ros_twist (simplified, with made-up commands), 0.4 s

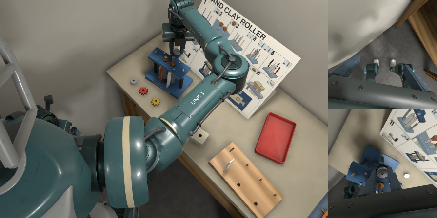R 538 -380 162, -1 0 -100, 0 -100 0, 27. L 295 62 21, 17 -3 -98, -21 -98 -1, 110. Base. Camera -110 -255 981, 44 -6 -89, -8 -100 3

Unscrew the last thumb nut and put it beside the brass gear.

right_twist: {linear: {x: 0.000, y: 0.000, z: 0.000}, angular: {x: 0.01, y: 0.00, z: 2.08}}
right_gripper: {position: 0.022}
left_twist: {linear: {x: 0.000, y: 0.000, z: 0.000}, angular: {x: 0.00, y: 0.00, z: 0.00}}
left_gripper: {position: 0.110}
cmd_vel: {linear: {x: 0.000, y: 0.000}, angular: {z: 0.000}}
